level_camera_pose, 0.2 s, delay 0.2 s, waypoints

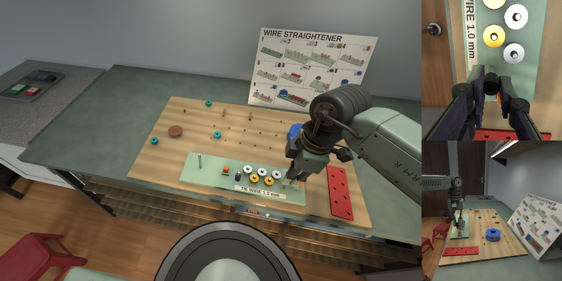R 221 460 247, 0 100 0, 21 0 98, 16. Base. Camera 1315, 0 77 63, 100 0 0
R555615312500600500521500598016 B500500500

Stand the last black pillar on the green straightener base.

R555619312500600500521500598010
